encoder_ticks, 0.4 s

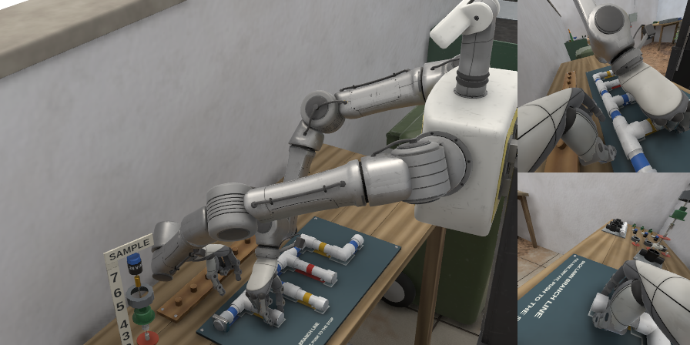R joints 77 6 -125 73 5 10 100, 432 205 30, -33 5 -94, 16 99 -1, 19, tips 15 26 134, 17 74 136, 7 48 68, -11 46 60. L joints 71 36 -123 51 -11 65 78, 576 181 68, -39 5 -92, 14 99 0, 32, tips 13 -17 134, 16 -84 136, 7 -46 80, -11 -43 71. Torso joints 923. Base. Camera -135 1336 1245, 40 -75 -52, -89 -45 -4
2922,2115,624,2876,2107,2164,3182,19,15,26,134,17,74,136,7,48,68,-11,46,60,2853,2459,644,2627,1920,2789,2938,32,13,-17,134,16,-84,136,7,-46,80,-11,-43,71,923,0,0,2048

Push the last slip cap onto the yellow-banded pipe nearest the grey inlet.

2923,2116,625,2880,2106,2161,3182,31,13,17,134,17,84,136,7,47,74,-11,44,66,2860,2464,645,2633,1918,2792,2942,34,14,-16,134,16,-86,136,7,-46,80,-11,-43,72,923,0,0,2048
